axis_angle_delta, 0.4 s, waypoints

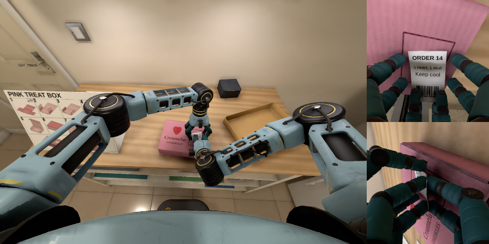R 394 -71 85, 74 2 -67, -67 -2 -74, 0, tips 19 -6 128, 19 4 128, -19 6 129, -19 -4 129. L 435 -68 78, -22 -1 -97, 6 -100 0, 55, tips 19 36 131, 19 -35 131, -19 -36 131, -19 35 131. Base. Head 0 54. Camera 127 -1 617, 58 0 -81, 0 -100 0

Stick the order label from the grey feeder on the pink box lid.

right position: 0.0 0.0 0.0; gripper: 0.0; thumb: -0.1 1.7 -1.0; index: 0.0 -2.7 -2.0; middle: 0.0 -3.0 -2.2; ring: 0.0 2.9 -2.2
left position: 1.0 0.0 0.2; rotation: 0.02 -1.00 0.00 2.7; gripper: 4.6; thumb: 0.0 -0.5 0.0; index: 0.0 0.5 0.0; middle: 0.0 0.5 0.0; ring: 0.0 -0.5 0.0
base: 0.0 0.0 0.0
